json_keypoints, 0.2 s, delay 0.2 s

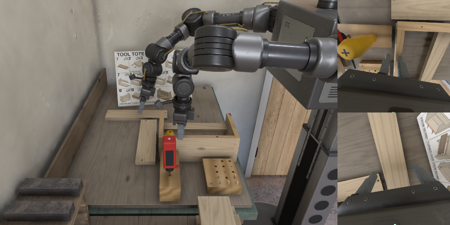R 671 -329 81, 30 -1 -95, -4 -100 0, 98. L 498 38 159, 0 0 -100, -23 -97 0, 20. Base. Camera 585 860 741, -4 -86 -51, -100 4 1
{"right": {"points": [634.4, -327.6, 195.1, 673.0, -270.4, 80.6, 668.2, -388.0, 80.7]}, "left": {"points": [498.6, 38.6, 278.9, 493.8, 18.7, 159.0, 503.1, 57.7, 158.8]}, "base": [0.0, 0.0, 0.000]}

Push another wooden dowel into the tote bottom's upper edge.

{"right": {"points": [634.6, -327.7, 194.8, 673.2, -270.5, 80.3, 668.3, -388.1, 80.4]}, "left": {"points": [484.5, 48.6, 288.7, 479.0, 27.4, 168.8, 489.2, 69.3, 168.7]}}
